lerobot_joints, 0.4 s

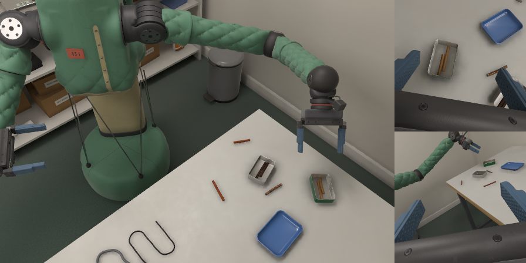R joints 41 21 -14 117 -71 76 -24, 656 -51 260, -14 99 -7, 99 13 -10, 110. L joints -15 72 38 107 -101 68 -2, 674 738 148, 72 -9 -69, -13 -99 0, 110. Torso joints 511. Camera 1217 294 949, -63 8 -77, 12 99 0
{"right_j1.pos": 40.7, "right_j2.pos": 21.5, "right_j3.pos": -13.7, "right_j4.pos": 116.9, "right_j5.pos": -70.7, "right_j6.pos": 76.1, "right_j7.pos": -23.8, "right_grip.pos": 100, "left_j1.pos": -15.4, "left_j2.pos": 72.3, "left_j3.pos": 37.7, "left_j4.pos": 106.6, "left_j5.pos": -100.6, "left_j6.pos": 68.3, "left_j7.pos": -1.8, "left_grip.pos": 100, "t1.pos": 510.6}

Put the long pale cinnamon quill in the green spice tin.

{"right_j1.pos": 40.7, "right_j2.pos": 21.5, "right_j3.pos": -13.6, "right_j4.pos": 117.0, "right_j5.pos": -70.7, "right_j6.pos": 76.0, "right_j7.pos": -23.8, "right_grip.pos": 100, "left_j1.pos": -15.1, "left_j2.pos": 72.7, "left_j3.pos": 37.1, "left_j4.pos": 106.4, "left_j5.pos": -100.4, "left_j6.pos": 67.9, "left_j7.pos": -1.7, "left_grip.pos": 100, "t1.pos": 510.6}
